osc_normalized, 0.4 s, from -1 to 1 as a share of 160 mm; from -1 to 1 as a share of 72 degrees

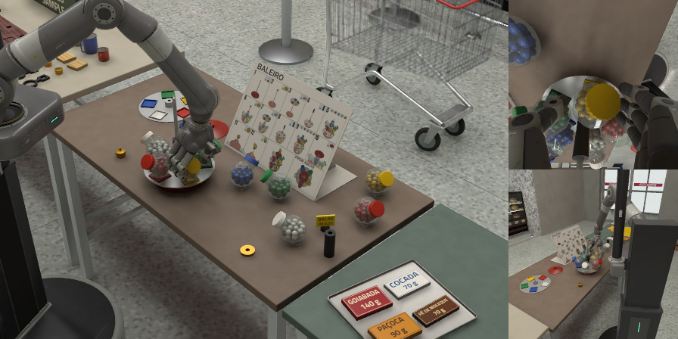R 488 323 109, -24 7 -97, -41 -91 3, 86, tips 0 -55 176, 30 52 178, 0 54 179, -30 54 179. Base. Camera 1481 -1408 1493, -33 75 -58, 92 40 -1

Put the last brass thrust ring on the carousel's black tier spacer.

[0.002, 0.000, 0.271, 0.000, 0.000, 0.000, -0.13, 0.000, 0.000, 0.000, 0.000, 0.000, 0.000, 0.000, 0.000, 0.000, 0.000, 0.000, 0.000, 0.000, 0.000, 0.000]
